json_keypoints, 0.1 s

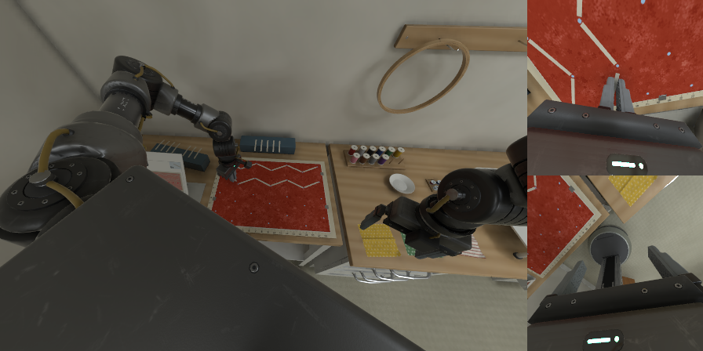R 354 -154 1108, 0 0 -100, 0 -100 0, 110. L 408 389 848, 0 0 -100, -100 -3 0, 6. Base. Head 32 56. Camera 110 38 1520, 47 30 -83, 53 -85 0
{"right": {"points": [354.1, -154.4, 1228.2, 354.2, -89.2, 1108.3, 354.3, -219.2, 1108.0]}, "left": {"points": [408.5, 388.9, 967.5, 395.0, 388.5, 847.6, 421.3, 389.2, 847.5]}, "base": [0.0, 0.0, 0.000], "head": [0.558, 0.978]}

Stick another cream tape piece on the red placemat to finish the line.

{"right": {"points": [354.2, -154.7, 1228.0, 354.3, -89.5, 1108.2, 354.4, -219.5, 1107.9]}, "left": {"points": [408.7, 389.2, 967.9, 394.8, 388.6, 847.9, 422.1, 389.4, 847.8]}}
